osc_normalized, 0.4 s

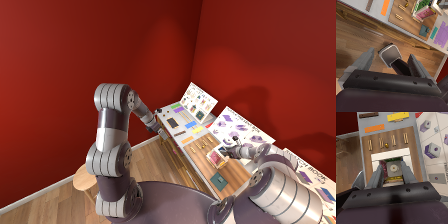R 470 -324 191, 44 36 -82, 65 -76 1, 48. L 430 135 345, 5 -41 -91, -63 -72 29, 94. Base. Camera 23 14 966, 70 12 -71, 18 -98 0

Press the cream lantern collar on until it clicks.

[0.019, 0.018, -0.108, 0.009, 0.000, -0.013, -0.49, -0.001, -0.001, 0.000, 0.000, 0.000, 0.000, -1.00, 0.000, 0.000, 0.000]
